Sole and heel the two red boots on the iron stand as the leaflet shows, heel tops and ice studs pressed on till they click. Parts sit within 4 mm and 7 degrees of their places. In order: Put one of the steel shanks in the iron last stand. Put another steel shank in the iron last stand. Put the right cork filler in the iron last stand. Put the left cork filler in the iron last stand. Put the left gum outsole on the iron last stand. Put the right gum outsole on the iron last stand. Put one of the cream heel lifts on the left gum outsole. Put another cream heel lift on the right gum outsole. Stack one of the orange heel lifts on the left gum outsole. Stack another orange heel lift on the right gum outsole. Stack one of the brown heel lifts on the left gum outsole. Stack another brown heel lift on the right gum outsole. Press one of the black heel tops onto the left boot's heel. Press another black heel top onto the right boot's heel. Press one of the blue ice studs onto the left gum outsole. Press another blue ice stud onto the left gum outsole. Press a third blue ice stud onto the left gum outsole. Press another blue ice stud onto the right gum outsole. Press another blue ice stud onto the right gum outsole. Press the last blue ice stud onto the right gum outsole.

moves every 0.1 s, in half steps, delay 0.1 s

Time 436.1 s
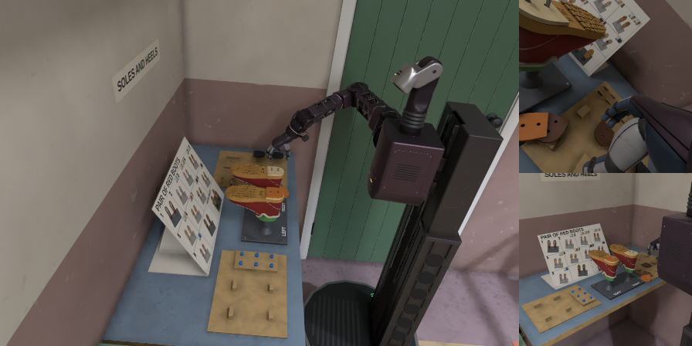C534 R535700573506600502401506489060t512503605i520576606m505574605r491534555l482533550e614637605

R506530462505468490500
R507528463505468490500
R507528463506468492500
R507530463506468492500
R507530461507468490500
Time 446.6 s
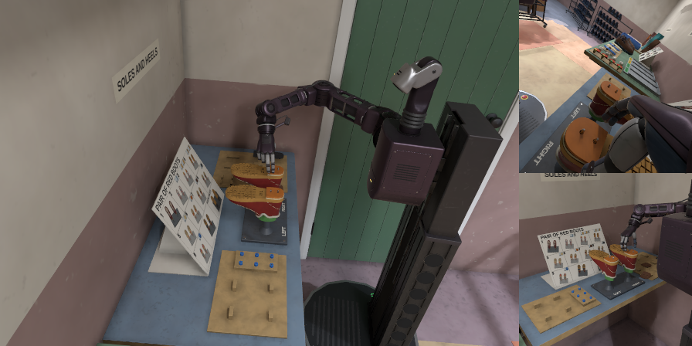C534 R524678530514599499492500400063t513502604i520577605m505577605r492534554l482533549e574630586

R517470533502522509500r500500501
R519482545504530510500t500498500e558488539
R521488549504532510500l501500501e562490538
R522490548504534510500
R522498548507534510500
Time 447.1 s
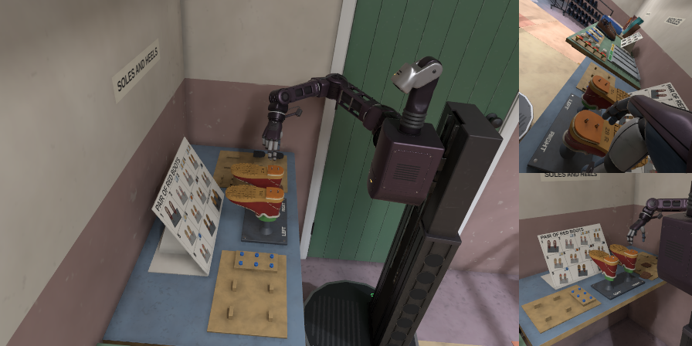C534 R528671541506600499467501406067t513500604i520579605m505579605r492534556l482533550e587625595

R521510546507532510500
R520524539505532509500
R517536533508534509500
R513544526510534507500
R511550517510532507500
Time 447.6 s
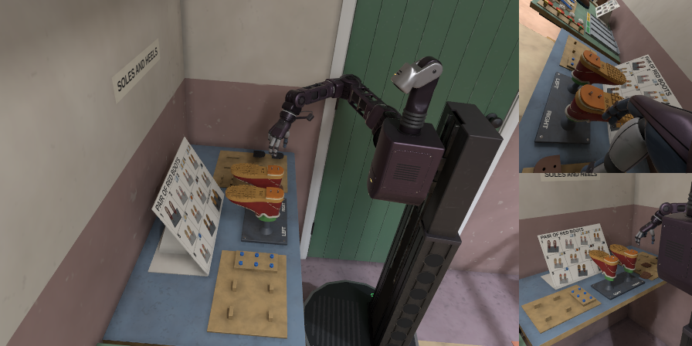C534 R532677553497600505439502421067t513500604i520579605m505579605r492534556l483533550e603628602

R509554510510532507500
R508556506510534507500
R507554505510532507500e500512500
R506556503511532506500
R504556502511534506500
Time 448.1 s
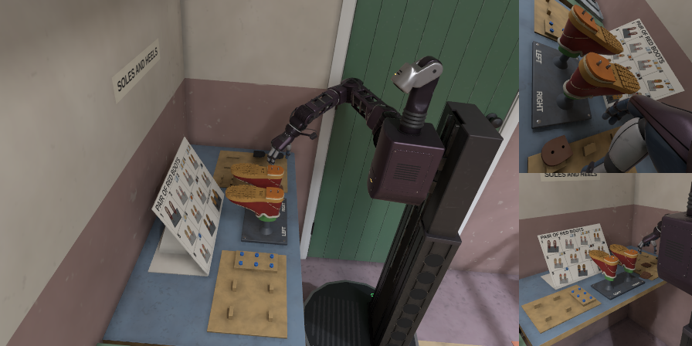C534 R534691557494599515417504444067t513500604i520579605m505579605r492534556l483533550e607632604

R503556500511534503500
R503556500511534503500
R503556500513534505500
R503556500513532505500
R503556500513532502500e461530484
